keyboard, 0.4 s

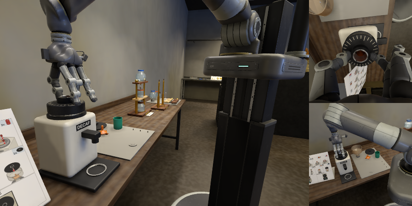R -312 102 553, 0 100 0, 90 0 -45, 52, tips 0 -39 175, 30 102 174, 0 36 177, -30 94 176. Base. Camera 388, 1 21 98, 100 -3 0

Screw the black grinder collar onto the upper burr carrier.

> z3 thumb 0 -29 8 index 0 -5 4 middle 0 42 15
